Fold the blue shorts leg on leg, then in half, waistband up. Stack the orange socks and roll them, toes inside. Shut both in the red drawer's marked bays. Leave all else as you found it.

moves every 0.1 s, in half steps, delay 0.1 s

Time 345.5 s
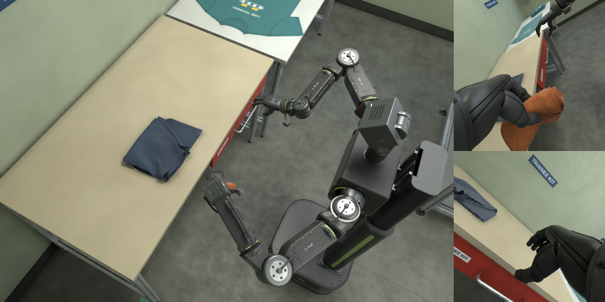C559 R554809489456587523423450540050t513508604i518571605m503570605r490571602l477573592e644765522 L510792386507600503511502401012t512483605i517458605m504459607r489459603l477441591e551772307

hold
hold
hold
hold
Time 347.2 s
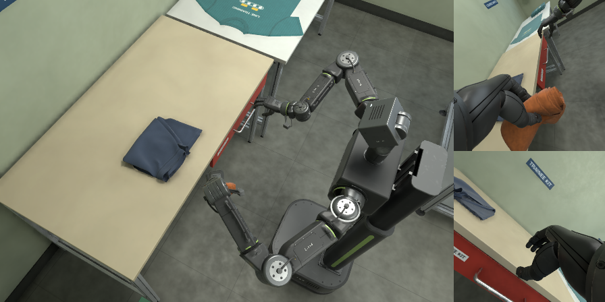C559 R555814492450583526427444538039t513514604i518565605m503565605r490566602l477568592e646770523 L510792386507600503511502401012t512483605i517458605m504459607r489459603l477441591e551772307

R517576525514500527500t500499500i500500501m500500501
R514576524513500525500t500509499i500495500m500497500e518574495
R512576523511498521500t499496501i500501501m500499501e522580491
R508576525509498518500m500499500e520578487
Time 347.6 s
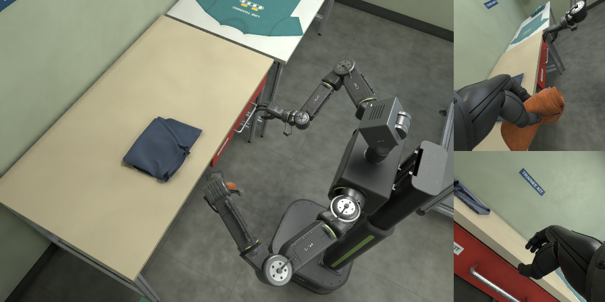C559 R557827496438572533437430533032t513519604i518562605m503564605r490563602l477565592e649781523 L510792386507600503511502401012t512483605i517458605m504459607r489459603l477441591e551772307

R503576528508500516500i500502500e517574485
R496576527507500514500e511572481
R491572527506500512500e505566479
R490566525506500512500e495554480
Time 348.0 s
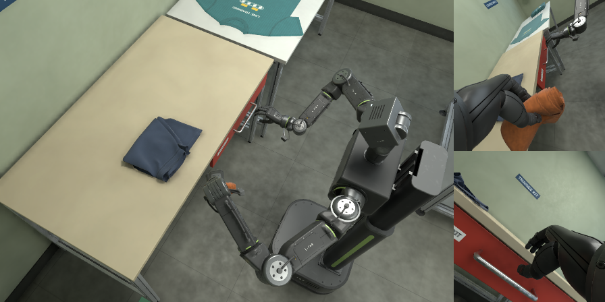C559 R557840501431563536444423529033t512517604i518562605m503563605r490563602l477565592e652794520 L510792386507600503511502401012t512483605i517458605m504459607r489459603l477441591e551772307

R492552520e489540483
R494536514504500507500e491528487
R496518506
hold
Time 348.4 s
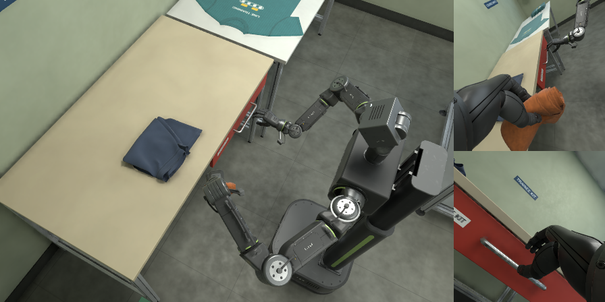C559 R555850505428558538448419526034t512517604i518563605m503563605r490563602l477565592e652802517 L510792386507600503511502401012t512483605i517458605m504459607r489459603l477441591e551772307

R502502499
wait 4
R500498500
hold
hold
R502500499
hold
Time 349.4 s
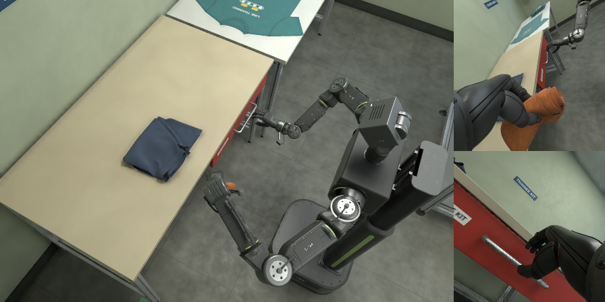C559 R554851505427557538449418526034t512517604i518563605m503563605r490563602l477565592e651803517 L510792386507600503511502401012t512483605i517458605m504459607r489459603l477441591e551772307

hold
R500500500
R496502502
R493504504
R491506505
R492506506
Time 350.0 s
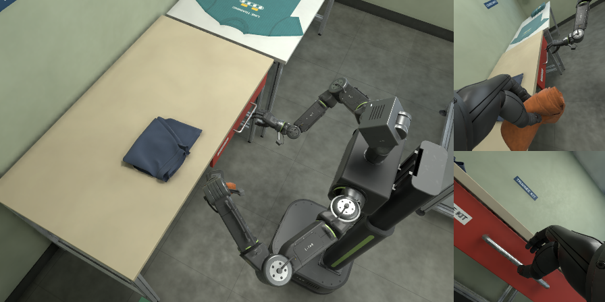C559 R554852506427557538449418526034t512517604i518563605m503563605r490563602l477565592e651804516 L510792386507600503511502401012t512483605i517458605m504459607r489459603l477441591e551772307

R492506506
R494506505
R493506504
R491508505
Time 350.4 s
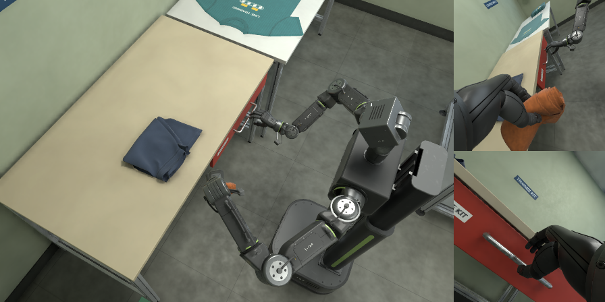C559 R552853507427557538449418526034t512517604i518563605m503563605r490563602l477565592e649804516 L510792386507600503511502401012t512483605i517458605m504459607r489459603l477441591e551772307

R491508505
R492506506
R492506506
R491506505
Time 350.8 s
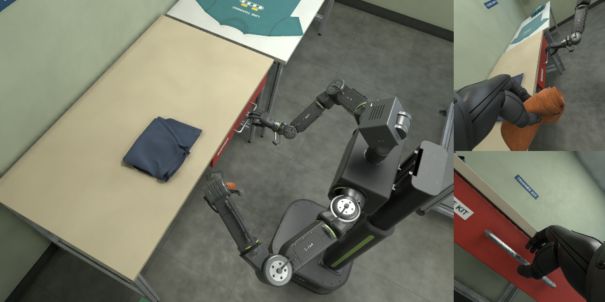C559 R550855508427557538449418526034t512517604i518563605m503563605r490563602l477565592e648805515 L510792386507600503511502401012t512483605i517458605m504459607r489459603l477441591e551772307

R491506505
R491506505
R492506506
R492508506
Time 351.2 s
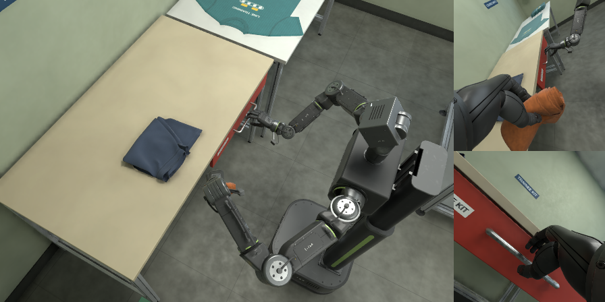C559 R548856508427557538449418526034t512517604i518563605m503563605r490563602l477565592e646806514 L510792386507600503511502401012t512483605i517458605m504459607r489459603l477441591e551772307

R491508505498500501500
R491508505
R493506504
R494506505
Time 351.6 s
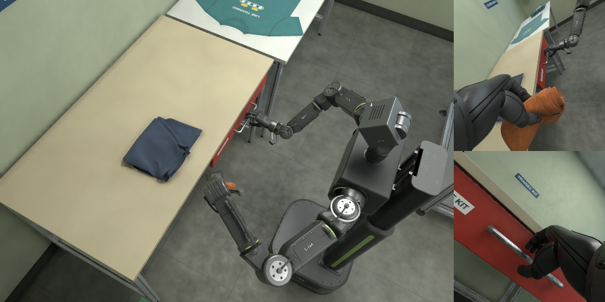C559 R546857509427557538449418527034t512517604i518563605m503563605r490563602l477565592e645807514 L510792386507600503511502401012t512483605i517458605m504459607r489459603l477441591e551772307

R496504505
R496502502
hold
hold
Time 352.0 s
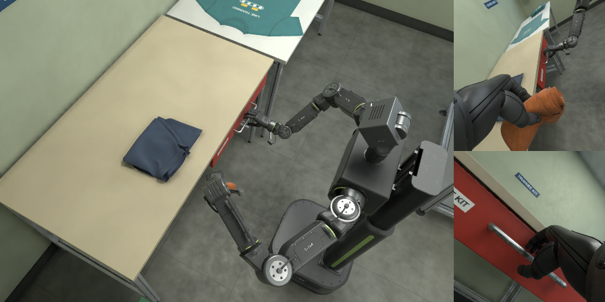C559 R545858510427557538449418527034t512517604i518563605m503563605r490563602l477565592e644808513 L510792386507600503511502401012t512483605i517458605m504459607r489459603l477441591e551772307

hold
Rt501505500i500495500m500495500r500494500l500496500
hold
Rt500505500i500495500m500495500r500494500l500496500
Rt500504500i500495500m500495500r500494500l500496500
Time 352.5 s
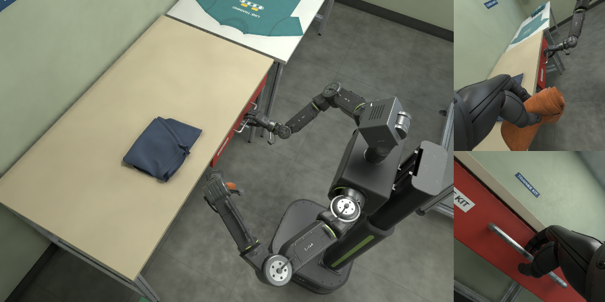C559 R545858510427557538449418527025t513521604i518558605m503559605r490558602l477561592e644808513 L510792386507600503511502401012t512483605i517458605m504459607r489459603l477441591e551772307

Rt500504500i500495500m500495500r500494500l500495500
Rt500504500i500495500m500495500r500494500l500495500
Rt500504500i500495500m500495500r500494500l500495500
Rt500504500i500495500m500495500r500494500l500495500
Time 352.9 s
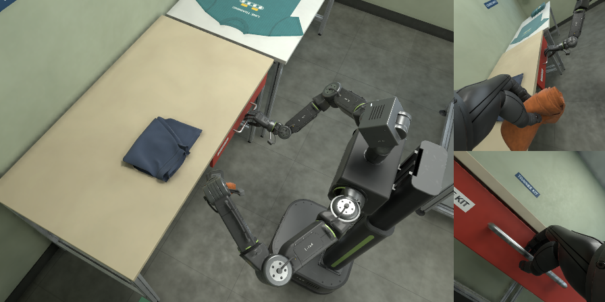C559 R545858510427557538449418527015t513525605i518553605m503553605r490551603l477556592e644808513 L510792386507600503511502401012t512483605i517458605m504459607r489459603l477441591e551772307

Rt500505500i500494500m500495500r500499499l500495500
Rt500505500i500494500m500494500r500500499l500495500
Rt500505500i500494500m500494500l500494500
Rt500505500i500499499m500499499l500494500
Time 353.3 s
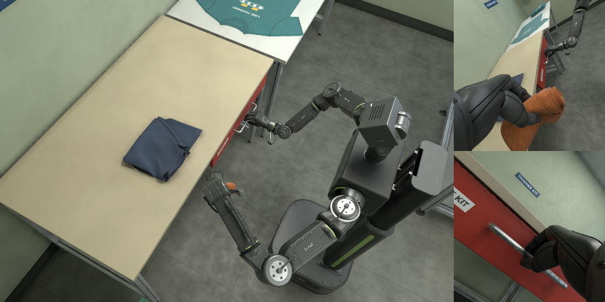C559 R545858510427557538449418527005t513530605i518548606m503547606r490550602l477550592e644808513 L510792386507600503511502401012t512483605i517458605m504459607r489459603l477441591e551772307

Rt500506498i500494498m500497498r500498499
Rt502518492i499487495m501494497r500497499l501498499
Rt504529484i498481492m501490495r500496498l501496499
Rt504531482i498480490m501490494
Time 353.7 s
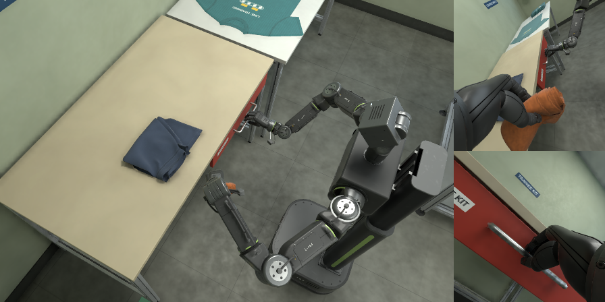C559 R545858510427557538449418526001t513532604i518546606m503546606r489549602l477548592e644808513 L510792386507600503511502401012t512483605i517458605m504459607r489459603l477441591e551772307

Rm500491496r501496499
Rt504530483i497482491m500492496r501497499l501495499
Rl502495498
Rr500497499l502494498
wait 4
R507498496
R511498495
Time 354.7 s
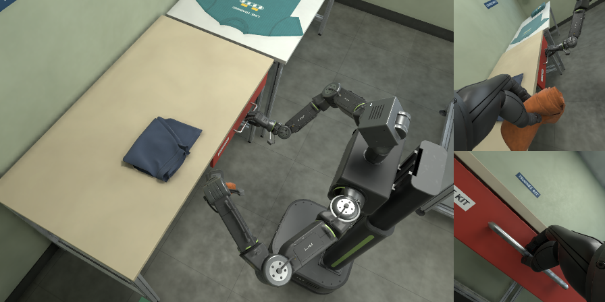C559 R545859510427557538449418526000t513533604i518544605m503543605r490548602l477548592e644808513 L510792386507600503511502401012t512483605i517458605m504459607r489459603l477441591e551772307

R514498493
R517498494
R517498494m501494497l502495498
R519498493
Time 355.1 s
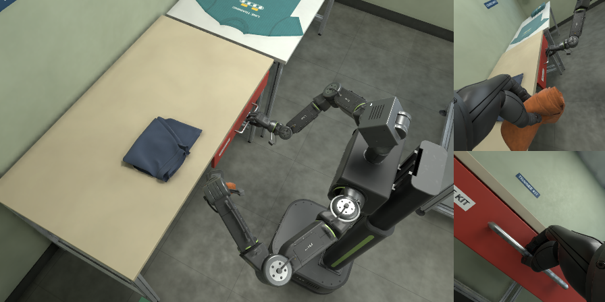C559 R546859510427557538449418526000t513533604i518544605m503543605r490548602l477548592e645808513 L510792386507600503511502401012t512483605i517458605m504459607r489459603l477441591e551772307

R518498491
R516496492
R516496492
R516496492
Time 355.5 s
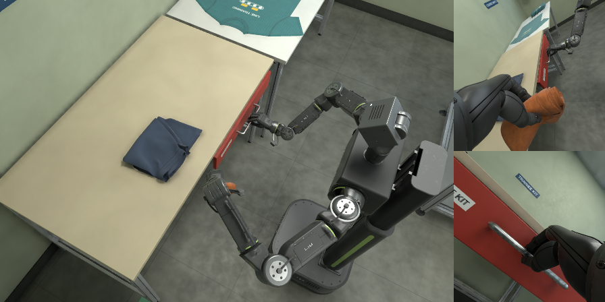C559 R549859508427557538449418526000t513533604i518544605m504543605r490548602l477548592e646808514 L510792386507600503511502401012t512483605i517458605m504459607r489459603l477441591e551772307

R516496492e502496504
R512496494
hold
hold
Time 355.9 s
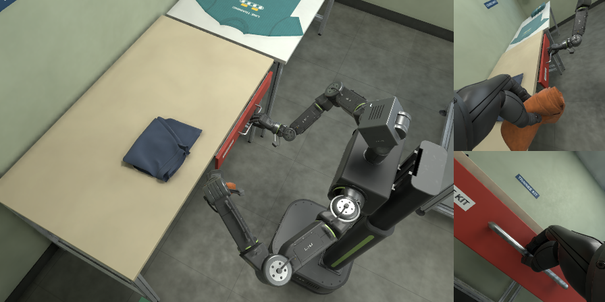C559 R551859507427557538449418526000t513533604i518544605m504543605r490548602l477548592e647807514 L510792386507600503511502401012t512483605i517458605m504459607r489459603l477441591e551772307

hold
R508496498m500493495l500497499
R512496496
R518496491
R527496486
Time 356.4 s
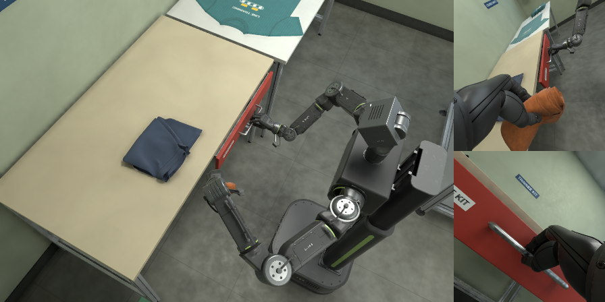C559 R551859507427557538449418526000t513533604i518544605m503543604r490548602l476548592e647807514 L510792386507600503511502401012t512483605i517458605m504459607r489459603l477441591e551772307

R537496481
R546496476
R552496474
R554496475
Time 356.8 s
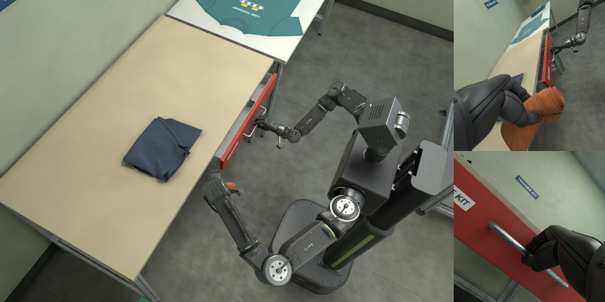C559 R557859504427557538449418526000t513533604i518544605m503543604r490548602l476548592e650807515 L510792386507600503511502401012t512483605i517458605m504459607r489459603l477441591e551772307

R553496473
R552496474
R552496474
R552496474
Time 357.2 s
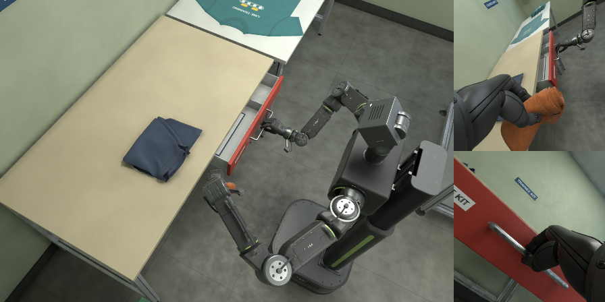C559 R566859499427557538449418526000t513533604i518544605m503543604r490548602l476548592e656808515 L510792386507600503511502401012t512483605i517458605m504459607r489459603l477441591e551772307

R553494473
R553496473
R553496473
R553496473
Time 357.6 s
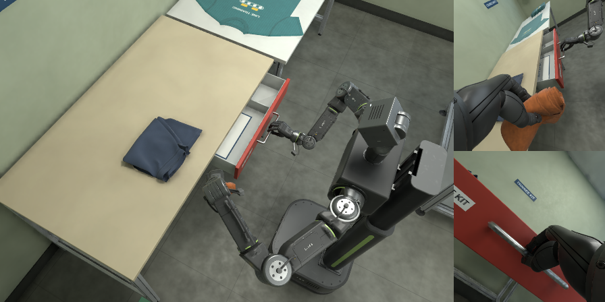C559 R573859496427557538449418526000t513533604i518544605m503543604r490548602l476548592e661808515 L510792386507600503511502401012t512483605i517458605m504459607r489459603l477441591e551772307

R552494474
R548494476
R539494480496502502500
R529494486
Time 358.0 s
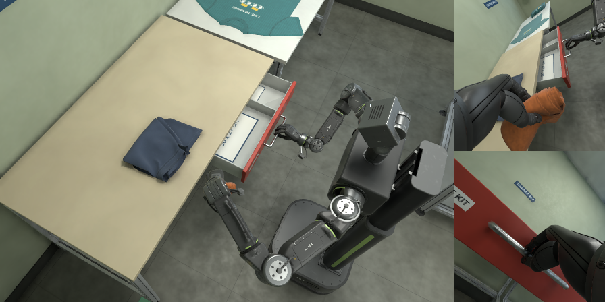C559 R582859491427558538449418526000t513533604i518544605m503543604r490547602l476548592e667809514 L510792386507600503511502401012t512483605i517458605m504459607r489459603l477441591e551772307

R520496490
hold
hold
hold
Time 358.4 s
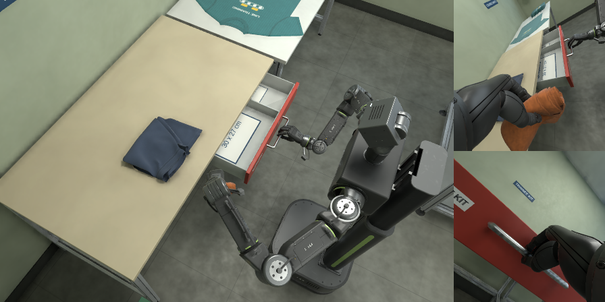C559 R585859489428558538449418527000t513533604i518543605m503543604r490547602l476548592e671810513 L510792386507600503511502401012t512483605i517458605m504459607r489459603l477441591e551772307

hold
R506494499
R513494495
R521496489
R536496482
R545494477
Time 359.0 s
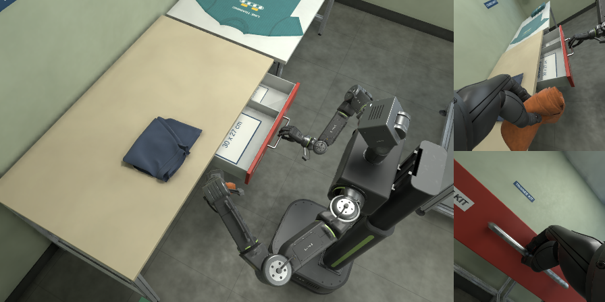C559 R586859489428558538449418527000t513533604i518544605m503543604r490547602l476548592e672811513 L510792386507600503511502401012t512483605i517458605m504459607r489459603l477441591e551772307

R553494476501498502500
R554494475
R554494475
R554494475
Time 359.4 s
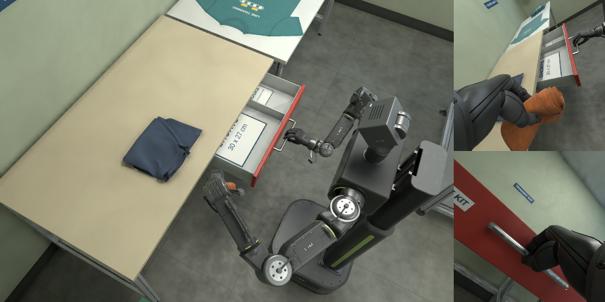C559 R594859485427557538449418526000t513533604i518544605m503543604r490547602l477548592e679812510 L510792386507600503511502401012t512483605i517458605m504459607r489459603l477441591e551772307

R554494475
R554494475
R554494475
R549494477
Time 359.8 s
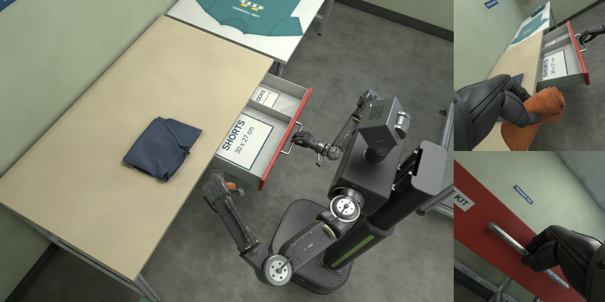C559 R602859480427557537449418526000t513533604i518543605m503543604r490547602l477548592e687812507 L510792386507600503511502401012t512483605i517458605m504459607r489459603l477441591e551772307

R538494483
R526494489
R515494495
hold
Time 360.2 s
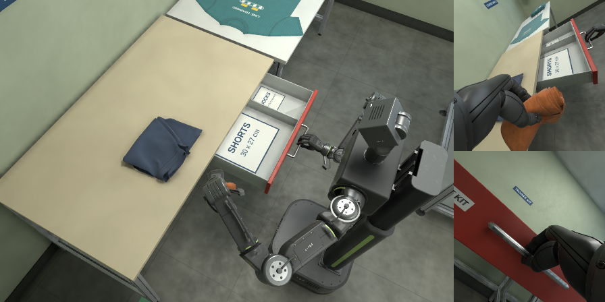C559 R609859477427557537449418526000t513533604i518543605m503542604r490547601l477548592e693812504 L510792386507600503511502401012t512483605i517458605m504459607r489459603l477441591e551772307

hold
hold
R508494498e511498495
R512494496e514496493
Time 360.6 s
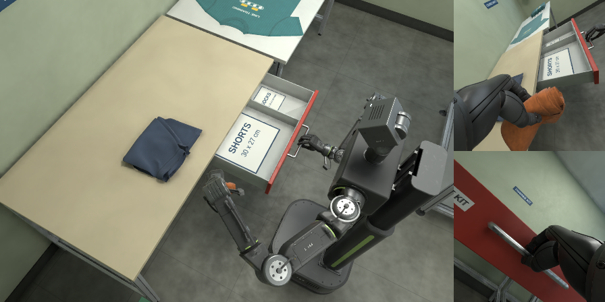C559 R609859477427557538449418526000t513533604i518543605m503542604r490547601l477548592e694812504 L510792386507600503511502401012t512483605i517458605m504459607r489459603l477441591e551772307

R515494495e516496492
R517494494e513496495
R517494494e513496495
R519494493e513496495
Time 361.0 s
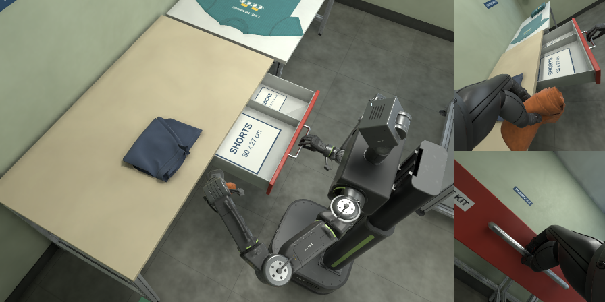C559 R611859476427557538449418526000t513533604i518543605m503542604r490547601l477548592e696812502 L510792386507600503511502401012t512483605i517458605m504459607r489459603l477441591e551772307

R519494493e513494495
R519494493e512496496
R519494493e512494496
R517494494e512496496
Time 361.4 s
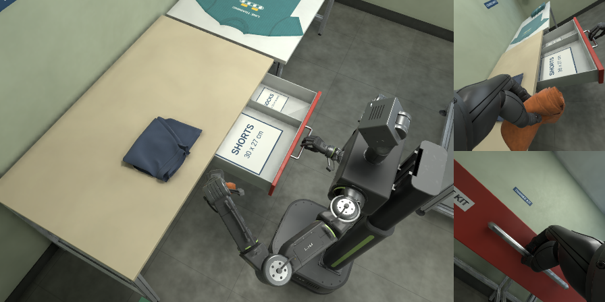C559 R613859475427557537449418526000t513533604i518543605m503542604r490547601l477548592e698812501 L510792386507600503511502401012t512483605i517458605m504459607r489459603l477441591e551772307

R517494494e512494494
R517494494e513494495
R519494493e512494494
R519494493e512496496
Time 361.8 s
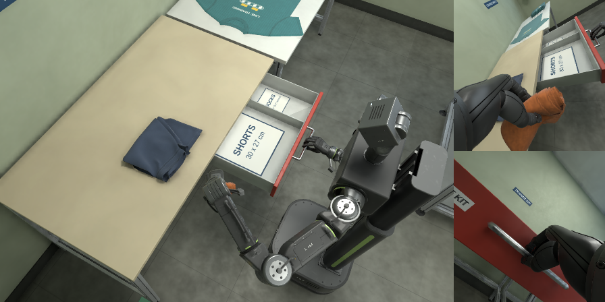C559 R615859474427557537449418526000t513533604i518543605m503542604r490547601l477548592e700812500 L510792386507600503511502401012t512483605i517458605m504459607r489459603l477441591e551772307

R519494493e512494496
R517494494e512494496
R517494494e512494494
R517494494e512494494
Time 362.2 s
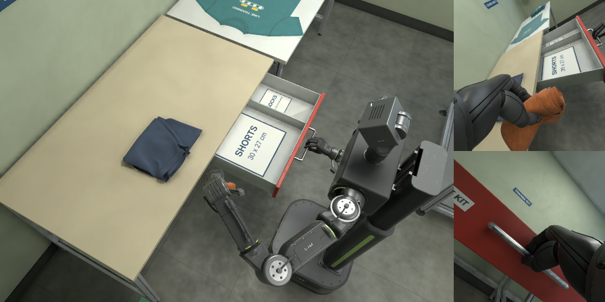C559 R617859473427557537449418526000t513533604i518543605m503542604r490547601l477548592e702811499 L510792386507600503511502401012t512483605i517458605m504459607r489459603l477441591e551772307

R519494493e512494494
R519494493e512494496
R519494493e512494496
R517494494e512494496
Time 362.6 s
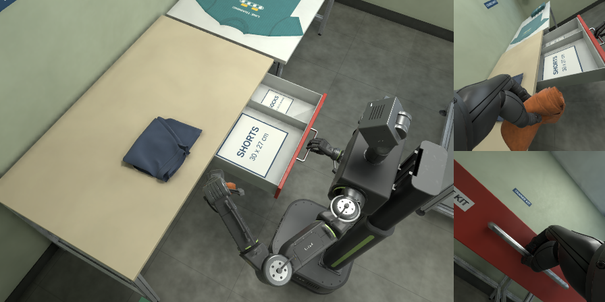C559 R620859471427557537449418526000t513533604i518543605m503542604r490547601l477548592e704811497 L510792386507600503511502401012t512483605i517458605m504459607r489459603l477441591e551772307

R519494493e512494494
R519494493e512494494
R519494493e512494494
R517494494e511494495
